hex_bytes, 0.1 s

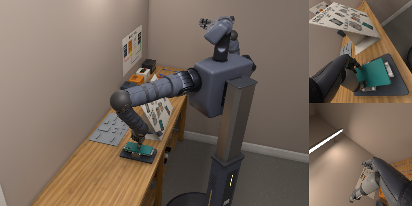R 330 503 1954, -99 -11 10, 11 -5 99, 96, tips 15 -12 123, 21 106 124, 4 106 125, -13 107 122, -28 104 102. L -54 1069 1362, -17 99 2, 2 2 -100, 21, tips 15 -21 124, 16 -70 125, 6 -43 74, -10 -40 66, -21 -39 59. Base. Camera 1135, 2 50 87, 100 -4 0

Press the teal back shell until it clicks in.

8008008008008008000008008008008008008008008008008008008008008008008067FE81C800800800B74800800800800800800800800800800800800800800800800800800
